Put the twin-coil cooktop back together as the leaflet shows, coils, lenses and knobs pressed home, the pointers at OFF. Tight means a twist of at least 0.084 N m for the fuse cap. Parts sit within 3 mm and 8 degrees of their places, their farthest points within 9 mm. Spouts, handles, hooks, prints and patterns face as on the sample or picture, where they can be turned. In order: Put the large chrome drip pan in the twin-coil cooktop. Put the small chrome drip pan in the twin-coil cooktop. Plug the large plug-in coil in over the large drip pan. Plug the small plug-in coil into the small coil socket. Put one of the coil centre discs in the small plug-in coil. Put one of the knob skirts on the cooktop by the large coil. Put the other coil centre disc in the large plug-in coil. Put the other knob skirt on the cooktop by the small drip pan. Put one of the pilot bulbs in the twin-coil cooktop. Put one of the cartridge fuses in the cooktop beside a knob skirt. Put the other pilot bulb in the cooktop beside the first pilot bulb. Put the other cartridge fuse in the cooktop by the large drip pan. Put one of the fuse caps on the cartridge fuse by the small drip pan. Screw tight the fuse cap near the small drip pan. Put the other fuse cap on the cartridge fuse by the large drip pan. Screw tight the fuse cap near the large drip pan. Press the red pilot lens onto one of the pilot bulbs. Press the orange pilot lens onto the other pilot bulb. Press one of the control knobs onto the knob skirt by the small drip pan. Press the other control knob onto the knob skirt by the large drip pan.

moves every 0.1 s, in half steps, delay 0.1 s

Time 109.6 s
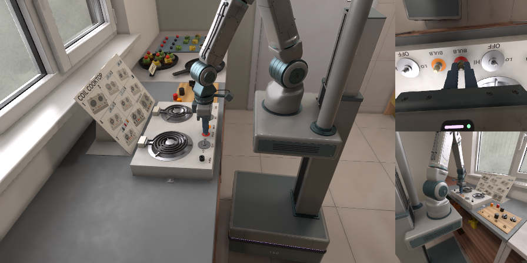C536 R504646449501600500490500401011e550517477

hold
hold
R500506500500500500509
R500502500
hold
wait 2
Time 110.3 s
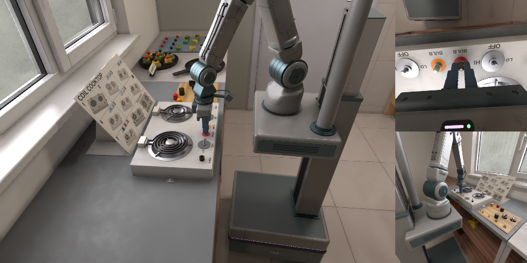C536 R504647449501600500490500401011e549518477

hold
hold
hold
R499478504
R501458515
R506450550
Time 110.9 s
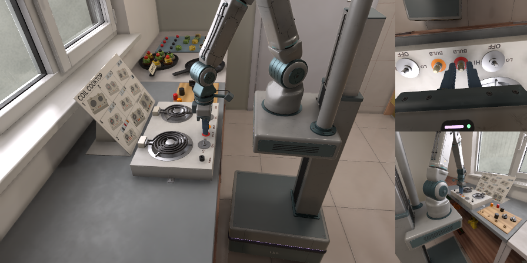C536 R504645449501600500490500401020e550517477

R510456585
R509468608
R512480616
R511490618
R511496620
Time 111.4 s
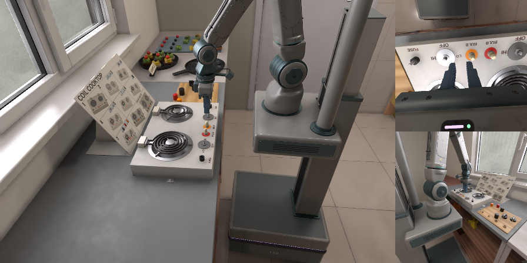C536 R506635471501600500490500401020e564512486

R511500620
R511504620
R513512619502500500500
R512522616
R509536608
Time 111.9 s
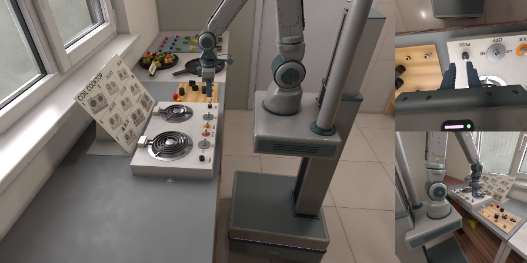C536 R509636503501600499490499401020e567512492

R508548593
R506550560
R503544527
R501526506
hold
